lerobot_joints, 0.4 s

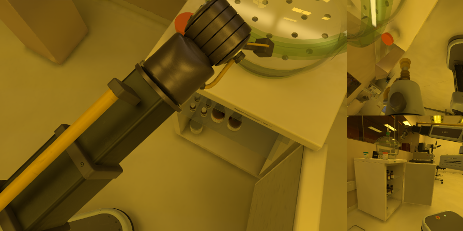R joints -24 106 99 99 25 -93 34, 647 359 1048, 2 47 -88, -9 -88 -47, 40. Torso joints 527. Camera 557 48 1527, 2 38 -93, 97 -24 -8
{"j1.pos": -24.3, "j2.pos": 106.3, "j3.pos": 99.3, "j4.pos": 99.3, "j5.pos": 25.1, "j6.pos": -92.8, "j7.pos": 34.1, "grip.pos": 100, "t1.pos": 527.5}

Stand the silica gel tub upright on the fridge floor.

{"j1.pos": -22.9, "j2.pos": 101.2, "j3.pos": 82.7, "j4.pos": 82.7, "j5.pos": 40.5, "j6.pos": -79.8, "j7.pos": 33.5, "grip.pos": 100, "t1.pos": 527.5}
